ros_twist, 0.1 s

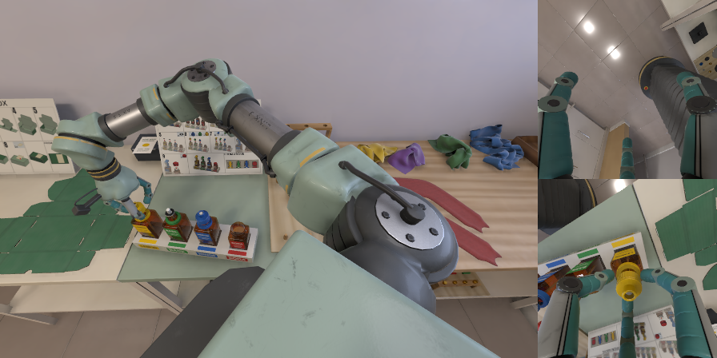R 576 -105 163, 1 -2 -100, 96 -29 2, 43, tips 0 -29 147, 26 15 146, -25 15 146. L 304 430 348, 0 0 -100, 50 -87 0, 142, tips 0 82 147, 71 -41 147, -71 -41 147. Base. Head -52 47. Camera 75 -60 660, 41 -54 -74, -79 -61 0

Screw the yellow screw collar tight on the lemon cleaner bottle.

right_twist: {linear: {x: -0.002, y: -0.001, z: -0.009}, angular: {x: 0.00, y: 0.00, z: 0.47}}
right_gripper: {position: 0.043}
right_thumb: {thumb_x: 0.000, thumb_y: 0.000, thumb_z: 0.000}
right_index: {index_x: 0.000, index_y: 0.000, index_z: 0.000}
right_middle: {middle_x: 0.000, middle_y: 0.000, middle_z: 0.000}
left_twist: {linear: {x: 0.000, y: 0.000, z: 0.000}, angular: {x: 0.00, y: 0.00, z: 0.00}}
left_gripper: {position: 0.142}
left_thumb: {thumb_x: 0.000, thumb_y: 0.000, thumb_z: 0.000}
left_index: {index_x: 0.000, index_y: 0.000, index_z: 0.000}
left_middle: {middle_x: 0.000, middle_y: 0.000, middle_z: 0.000}
cmd_vel: {linear: {x: 0.000, y: 0.000}, angular: {z: 0.00}}
head: {pan: 0.00, tilt: 0.00}
